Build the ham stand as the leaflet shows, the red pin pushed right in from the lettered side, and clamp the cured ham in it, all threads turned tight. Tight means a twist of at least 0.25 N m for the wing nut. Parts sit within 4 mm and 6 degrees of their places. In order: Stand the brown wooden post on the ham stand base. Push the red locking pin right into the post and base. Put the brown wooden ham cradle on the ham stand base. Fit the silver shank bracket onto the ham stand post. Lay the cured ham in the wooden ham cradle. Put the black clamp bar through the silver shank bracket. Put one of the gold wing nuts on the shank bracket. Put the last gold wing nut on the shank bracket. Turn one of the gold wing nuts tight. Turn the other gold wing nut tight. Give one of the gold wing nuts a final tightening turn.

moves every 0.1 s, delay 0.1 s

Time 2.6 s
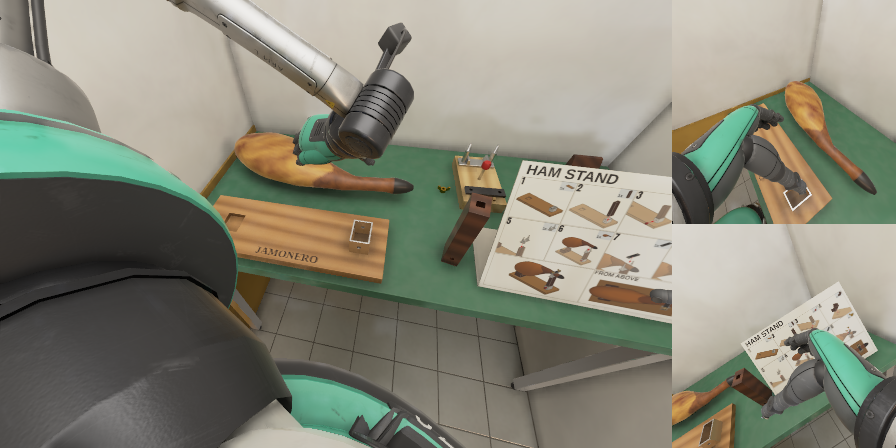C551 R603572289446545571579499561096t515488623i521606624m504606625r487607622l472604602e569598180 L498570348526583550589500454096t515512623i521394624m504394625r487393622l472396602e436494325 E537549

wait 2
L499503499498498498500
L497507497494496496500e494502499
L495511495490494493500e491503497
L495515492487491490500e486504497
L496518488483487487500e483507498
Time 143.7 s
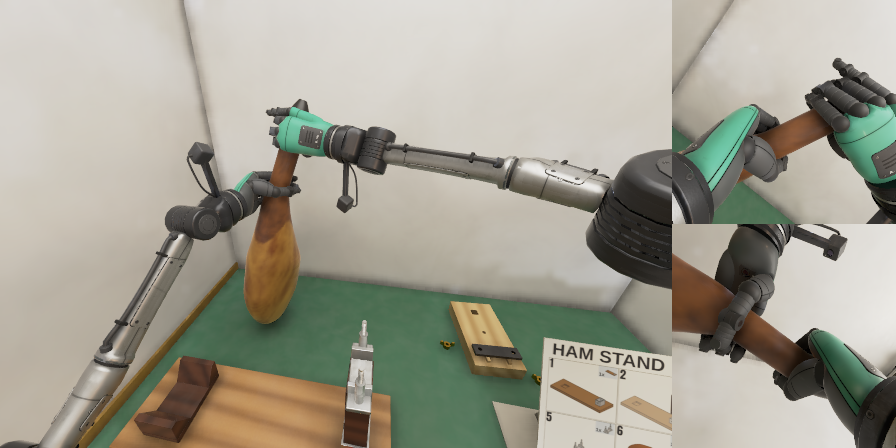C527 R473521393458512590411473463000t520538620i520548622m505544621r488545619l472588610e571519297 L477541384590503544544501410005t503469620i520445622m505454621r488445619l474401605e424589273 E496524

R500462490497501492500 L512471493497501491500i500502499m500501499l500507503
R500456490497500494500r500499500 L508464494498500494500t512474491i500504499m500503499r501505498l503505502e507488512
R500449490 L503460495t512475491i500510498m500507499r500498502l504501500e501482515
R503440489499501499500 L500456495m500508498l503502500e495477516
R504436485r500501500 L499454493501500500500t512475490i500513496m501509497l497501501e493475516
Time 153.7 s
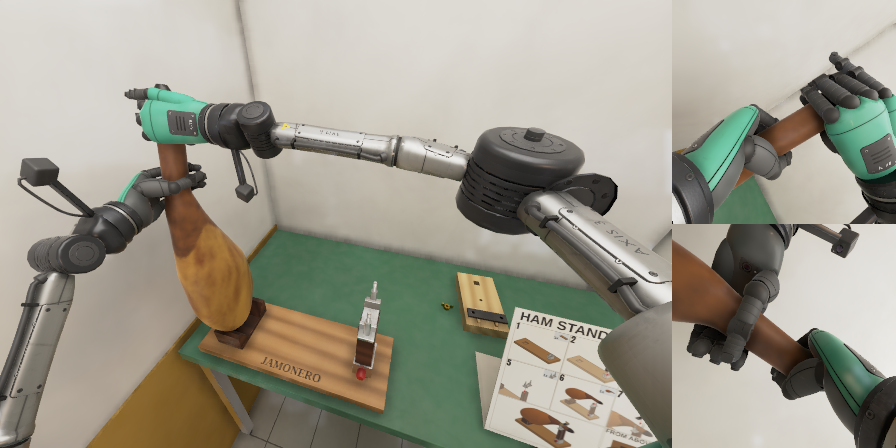C536 R423531370441512580420479444000t526541619i520549622m505544620r489545619l473588609e548531314 L433551362577496564564497423000t513466620i521449622m504458622r488451619l473412610e414599241 E488536

R501502492 L497506500
R502503492
hold
hold
hold
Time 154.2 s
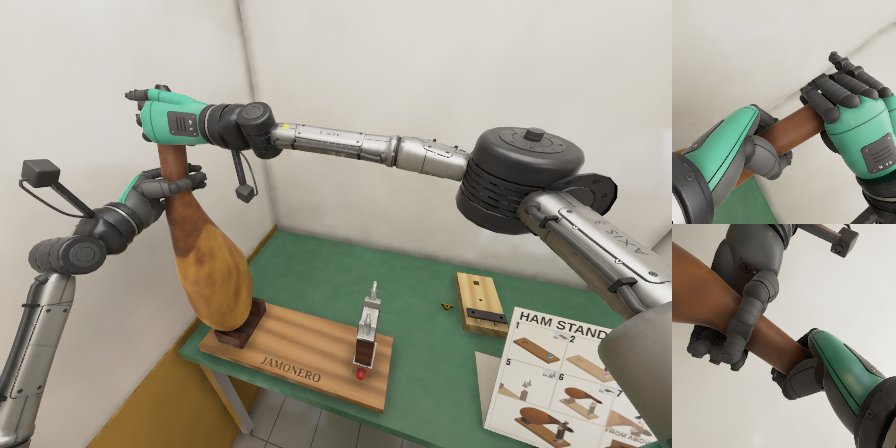C536 R423531371441512580420478444000t526541618i520549622m505544620r489545619l473588609e547531314 L433551362577496564564498423000t513466620i521449622m504459622r488451619l473412610e413599241 E488536

L500497500500500500500
hold
hold
hold
hold
L502496498500500500500
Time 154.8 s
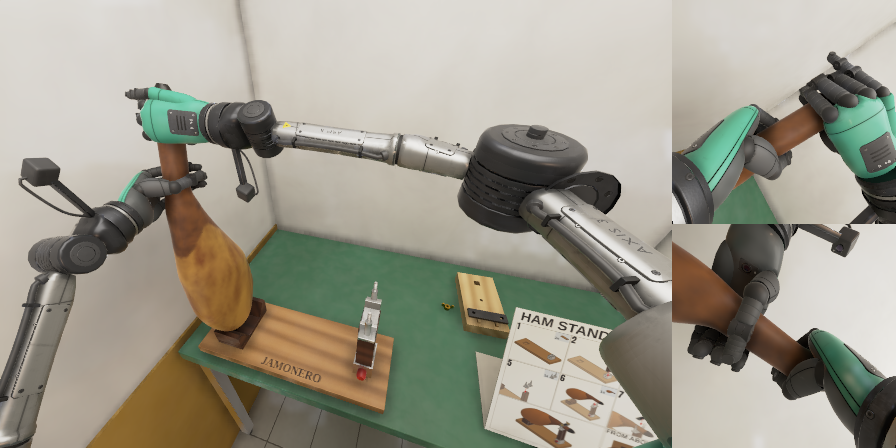C536 R423531370441513580420478444000t525541618i520549622m505544620r489545619l473588609e548530314 L434551362577496564564498423000t513465620i521449622m504459622r488451619l473412610e414599241 E488536

hold
hold
Ri500487494
R500502493 L501496498t504475490m501504497l501500500
Rt496519492 L502496498t504476490
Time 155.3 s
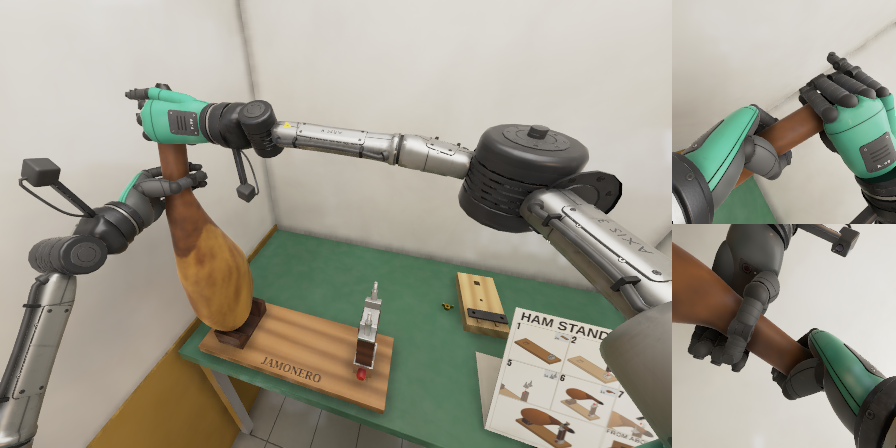C536 R423531370441513579420479444000t525541618i518549622m505544620r489545619l473588609e548530314 L434551362577496564564498423000t513465620i521449622m504458622r488451619l472412610e414600241 E488536

Ri502487494 Lt505477490m501504497
Rt497518491i502488494 Lt505476490
Rt497519491i500487494 Lt505477490m500504497
Ri496487494 L501498498t503485495i499508497m500502499
Lt501498498i500502499m500499500
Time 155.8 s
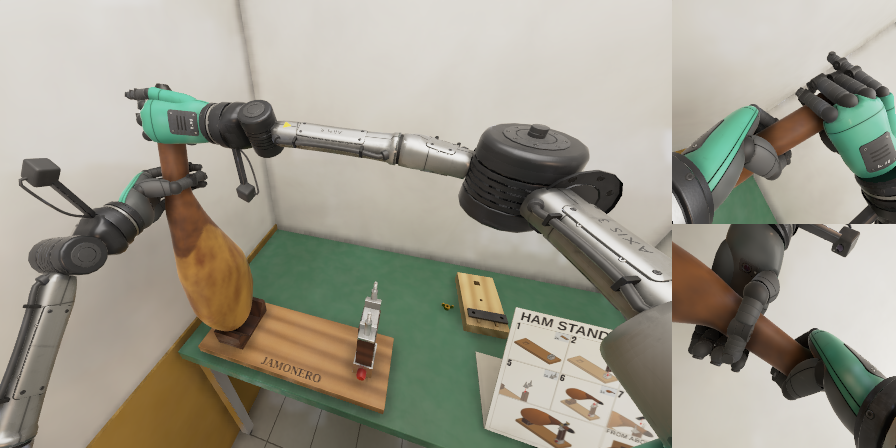C536 R423531370441513579420479444000t527540618i527549623m505544620r489545619l473588609e548530314 L434551362576496564564498423000t513464619i521448622m504457622r488451619l473411609e415600241 E488536

Rt495521491 Lt501502500i500499500m500498501r500499500l500499500
Ri493486493 Lt501502500m500497501r500498500
Rt495521492i494485493 L501500499t501502500i500498500m500497500r500497500l500497499
Lt500502500i500498500m500497500r500497500l500497499
Rt497520492i496484492 Lt501508502i501491502m500489501r499489501l500493497
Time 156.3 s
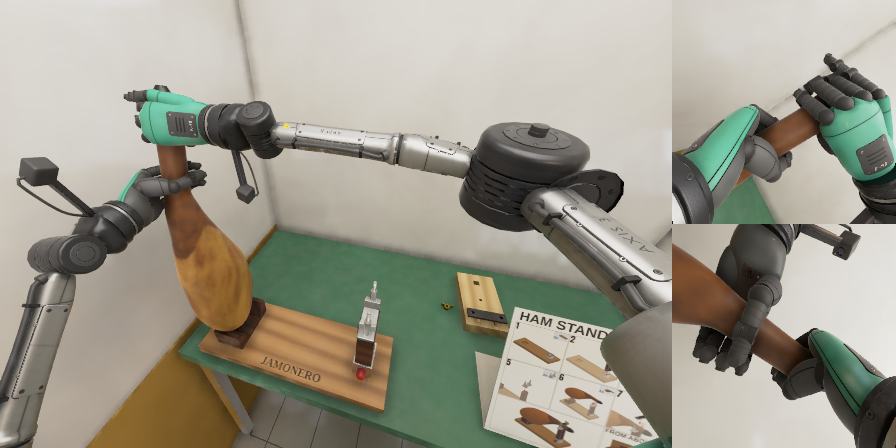C536 R423532369440513579420479443000t525541619i522550623m505544620r489545619l473588609e548530315 L434550362577495564564498423004t513469620i520446622m504454623r488449619l472409609e414600241 E488536

Lt502517504i501483503m500478503r499485502l501494497
Lt502521504i500478502m500475502r499480502l500491496
Lt501520503i500478501m501477501r499480502l500492496
Lt500511501m500484500r500486501
Lt500504500m500488500
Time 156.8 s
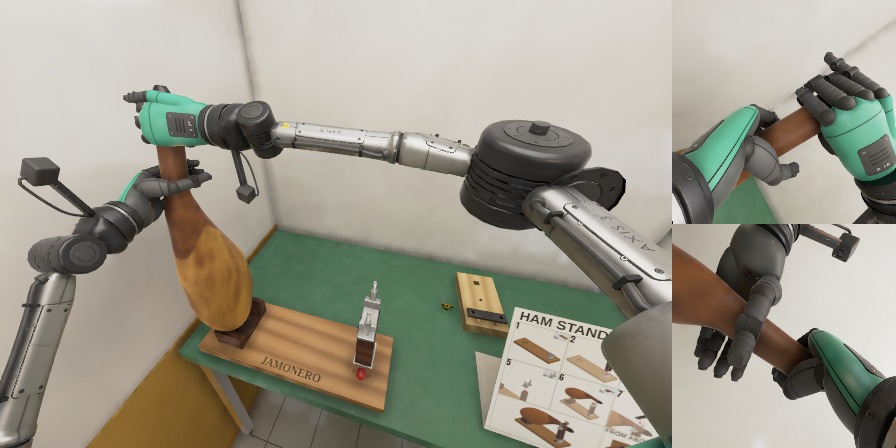C536 R423532369440514579420480443000t524541619i521550623m505544620r489545619l473588609e548529314 L434550362577496564564498423055t515492624i521420625m504425625r487424622l472401605e414600241 E488536

Lt500498500r501493500
Rt499521491i498483492 Lt501497500l499494497
hold
Ll499496498
Lt500499500l500501500
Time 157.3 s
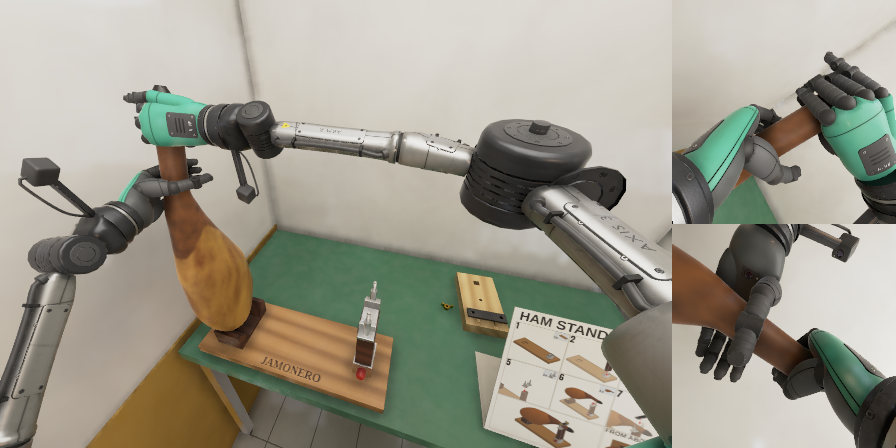C536 R423532369440514579420480443000t524541619i520550623m505544620r489545619l473588609e548529314 L434550362577496564564498423061t515492624i521416625m504416625r488416622l472396603e414600241 E488536

Ll500502501
Ll500503501
R502499499t500520491r500501500 L500501499l500504502
R509499497501500502500 L500506495499500499500
R519500494501502504500 L501510489l500503502
R531500492501505506500 L505508480499500499500l501504502
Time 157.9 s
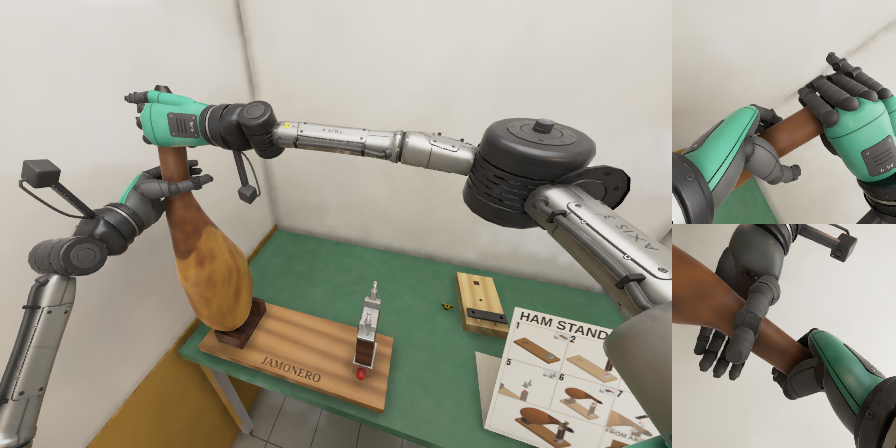C536 R425532368441512579420479444000t524541619i520550623m505544620r489546619l473588609e553530315 L434552360577496564564497423060t515491624i521416625m504416625r488416622l472402605e415601239 E488536

R539501490502508507500 L509504473
R543502491501512508500 L508503469l500503501
R543502492500515509500 L505503469l500503501
R540503492499518508500 L501503471l500503502
R536503491499519508500 L501504473l500504502
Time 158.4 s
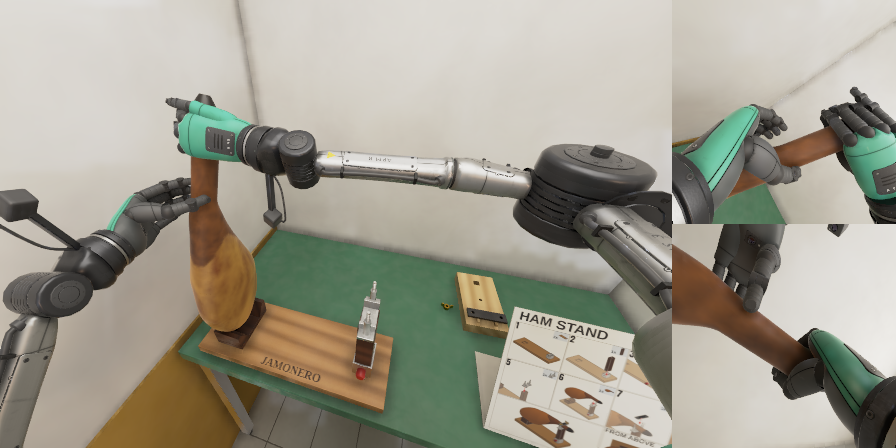C536 R445533363455504589415469458000t525542619i520549623m505544620r489546619l473588609e571537312 L436555346576496565564496424061t515491624i521416625m504416625r488416622l472407607e416604225 E488536

R533503491498520507500 L501504475l500504501
R532504491497521507500t501519492i499483491 L500505479
R530505491496522507500 L496506490499499501500l500502500
R529511492495522507500 L490509500498496503500l500502500
R527511493494522507500t500518492i498482490 L481513507497492506500
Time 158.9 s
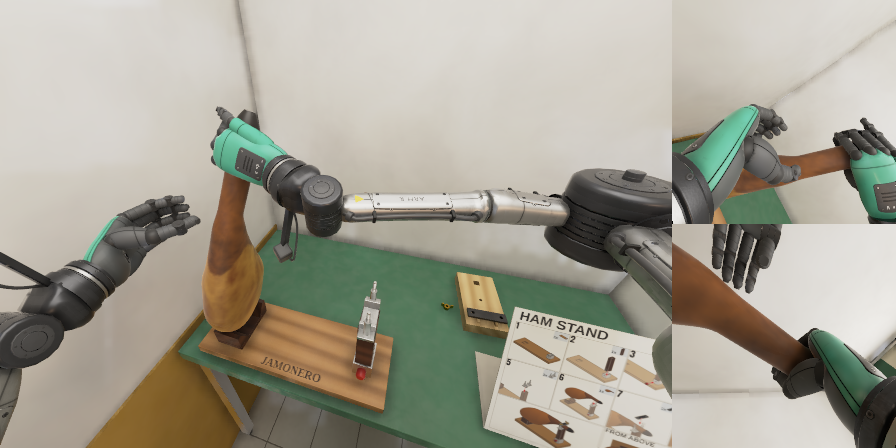C536 R463537359483503599411457486000t526542618i521550623m505544620r489547620l473588609e577543310 L436558337576497566565496424060t515491624i521416625m504416625r488416622l472412609e417605216 E488536

R526511493493523508500e489509503 L474518510496489508500
R523510493493523508500 L470521513494488509500
R521509493493523508500 L469522513494487509500
R521509493492522508500 L471519512495488508500
R521509492492522509500i498483491 L476516509496490507500
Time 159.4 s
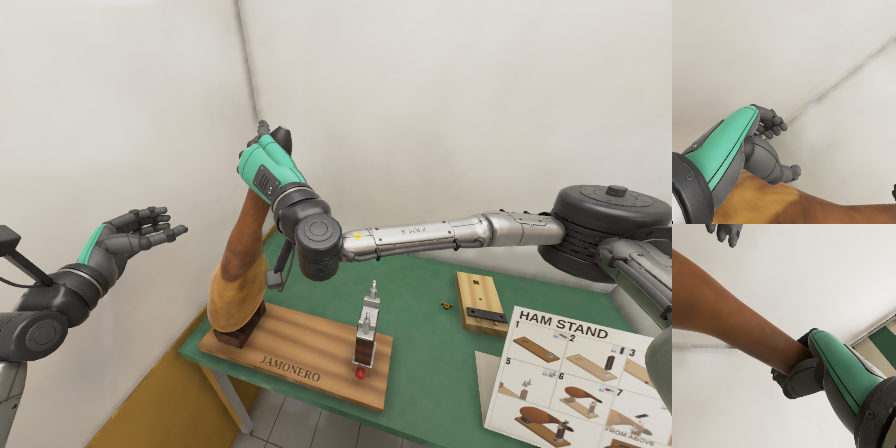C536 R478542355515511598417447519000t526541619i521549623m505544620r488549620l473588609e574548311 L422568343560514579579501439060t515491624i521416625m504416625r488416622l473413609e420606218 E488536

R521509492492522509500 L483512507497493505500
R521509493492522510500r500497498 L490507504498495503500
R522510493492521510500 L495504502
R523509493492521511500e483510501 L498501500499499501500
R525509491492521511500r500499500
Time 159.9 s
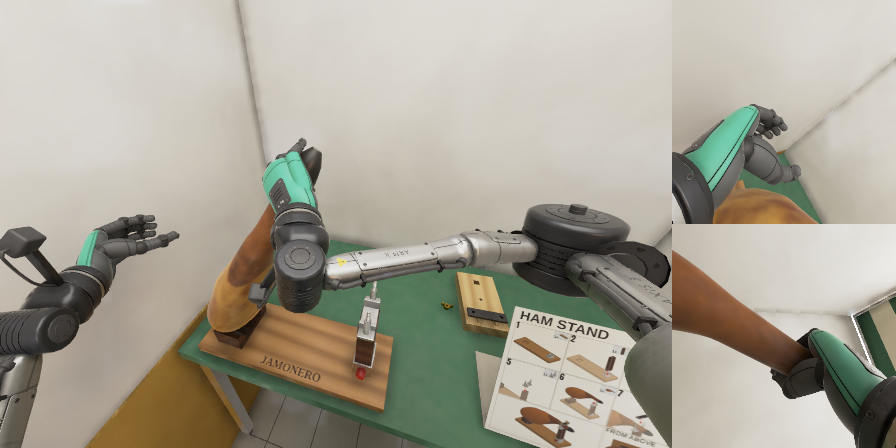C536 R491550350542525587435442548000t526542619i521549623m505544620r488548619l472589609e569554310 L415573346552521583584504446060t515491624i521416625m504416625r488416622l473413609e422606220 E488536

R526509490491521512500e487523496
R528510490491520513500e487555482
R533511490491519514500e491569470
R537514489492518515500t494520491i498486493r500499500e496562466
R537515489495515515500e504546467
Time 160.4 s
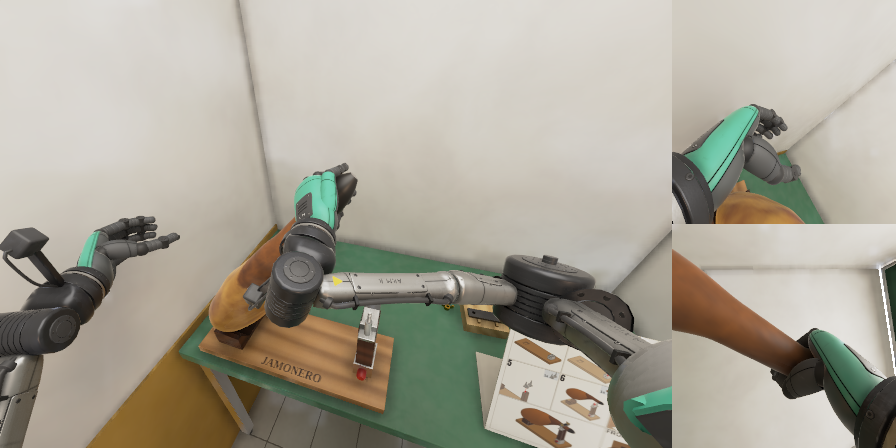C536 R506560345559543568461441571000t527541619i521549623m505544620r488549620l472589609e568578299 L415573346552521583584504446060t515491624i521416625m504416625r488416622l473413609e423607219 E488536

R535517489497510514500e513537466
R534519490499507514500e520531463
R532521491501505514500e523528460
R529522491501504513500e523525457
R527522493501503513500e520521456
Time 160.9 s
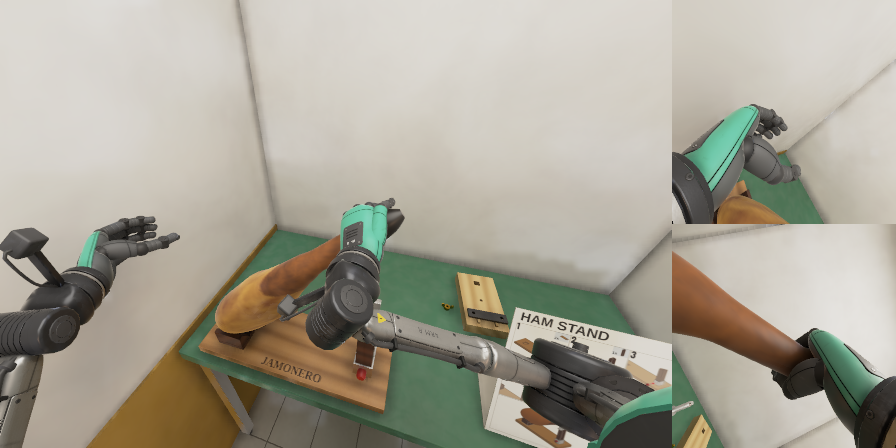C536 R522573340556554563478437574000t525541619i523549623m505544620r488551621l472589609e580593279 L415573346552521583584504446060t515491624i521416625m504416625r488416622l473413609e423607220 E488536

R524522494501503513500e518515458
R522523495501504512500
R519522496500504512500
R517522497500504511500
R515522497500504511500
